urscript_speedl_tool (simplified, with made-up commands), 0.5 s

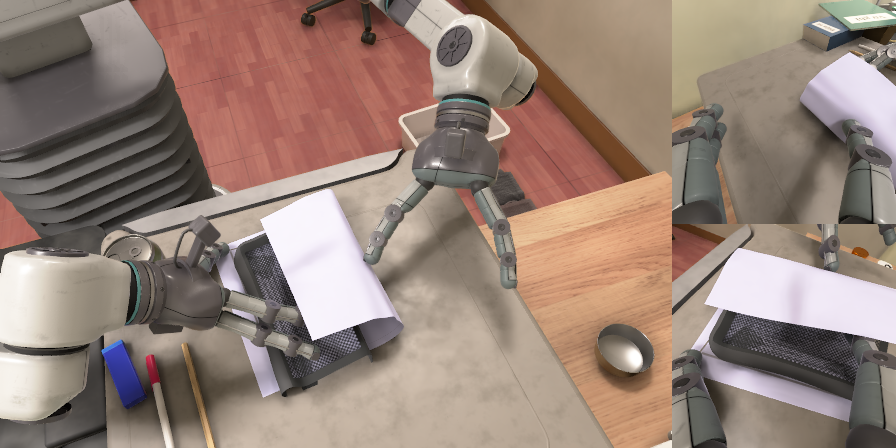R -113 521 312, 62 68 39, 65 -16 -74, 126, tips 0 -95 133, 12 74 147, -12 102 130. L 82 486 318, -21 53 -82, -95 8 30, 126, tips 0 75 145, 12 -74 147, -12 -74 147. Camera 571, -5 79 61, 100 7 0

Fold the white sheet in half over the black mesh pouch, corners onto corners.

right: speedl(in_tool([-0.001, -0.001, -0.001, 0.00, 0.00, 0.00]), a=5)
right: rq_move(0)
right: set_thumb([0.000, 0.019, 0.014])
right: set_index([0.000, 0.000, 0.000])
right: set_middle([0.000, 0.000, 0.000])
left: speedl(in_tool([0.001, 0.001, 0.001, 0.00, 0.00, 0.00]), a=5)
left: rq_move(0)
left: set_thumb([0.000, 0.000, 0.000])
left: set_index([0.000, 0.000, 0.000])
left: set_middle([0.000, 0.000, 0.000])
